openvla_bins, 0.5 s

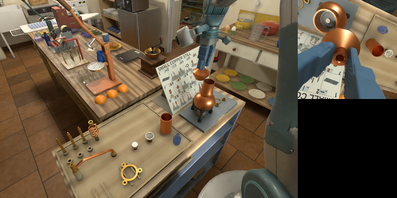R 236 -147 747, -1 78 63, -70 44 -56, 22. Base. Camera 738, -3 -75 -66

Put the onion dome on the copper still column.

164 136 146 129 128 128 0 128 128 128
